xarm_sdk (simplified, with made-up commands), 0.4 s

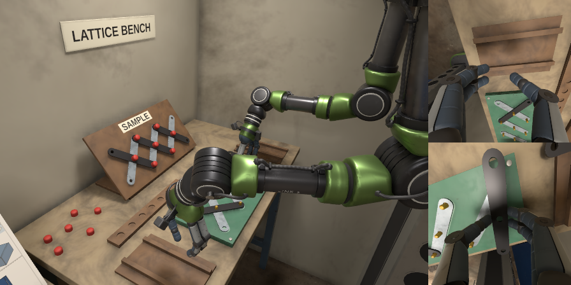R 415 -189 49, 0 -4 -100, -22 -97 4, 24, tips 0 -20 145, 12 20 147, -12 20 147. L 374 304 95, -1 0 -100, 98 -21 -1, 35, tips 0 26 145, 12 -26 147, -12 -26 146. Base. Camera 119 702 613, 39 -79 -47, -88 -46 5
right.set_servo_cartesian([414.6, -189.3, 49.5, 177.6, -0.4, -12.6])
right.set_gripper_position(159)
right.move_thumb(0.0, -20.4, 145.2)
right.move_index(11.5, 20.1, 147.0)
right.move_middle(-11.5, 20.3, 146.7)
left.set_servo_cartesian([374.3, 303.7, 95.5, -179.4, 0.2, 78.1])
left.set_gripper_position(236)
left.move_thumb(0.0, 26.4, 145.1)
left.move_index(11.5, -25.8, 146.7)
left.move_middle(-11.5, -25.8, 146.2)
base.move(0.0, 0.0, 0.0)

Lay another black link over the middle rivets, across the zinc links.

right.set_servo_cartesian([408.1, -92.8, 50.1, 178.2, 0.0, 23.5])
right.set_gripper_position(60)
right.move_thumb(0.0, -11.9, 142.5)
right.move_index(11.5, 13.0, 145.0)
right.move_middle(-11.5, 13.5, 144.7)
left.set_servo_cartesian([374.2, 303.5, 95.5, -179.4, 0.3, 78.1])
left.move_thumb(0.0, 26.4, 145.0)
left.move_index(11.5, -25.9, 146.8)
left.move_middle(-11.5, -25.9, 146.1)
base.move(0.0, -0.1, 0.0)
